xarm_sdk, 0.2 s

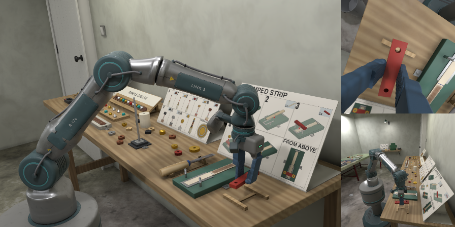R 423 -490 899, 1 10 -100, 4 99 10, 25. Camera -395 -1073 1434, 65 69 -30, 71 -70 -9
arm.set_servo_cartesian([422.6, -490.2, 899.2, 174.4, 0.3, 177.4])
arm.set_gripper_position(237)

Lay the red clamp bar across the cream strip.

arm.set_servo_cartesian([410.2, -441.2, 910.6, 174.3, 0.2, 199.2])
arm.set_gripper_position(140)
